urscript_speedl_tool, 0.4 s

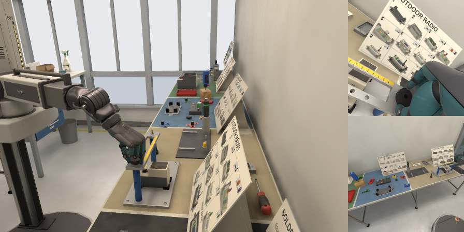R -139 419 749, 1 100 0, 95 0 -30, 9, tips 14 27 121, 15 68 123, 7 33 78, -8 29 71, -16 30 61. Base. Camera 587, -1 34 94, 100 3 0

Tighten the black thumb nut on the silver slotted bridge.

speedl(in_tool([-0.001, 0.000, 0.001, 0.01, 0.01, 2.01]), a=5)
rq_move(255)
set_thumb([0.002, 0.000, 0.001])
set_index([0.001, -0.003, 0.002])
set_middle([0.000, -0.003, -0.012])
set_ring([0.001, -0.001, -0.011])
set_little([-0.001, 0.002, -0.005])
set_base([0.000, 0.000, 0.000])
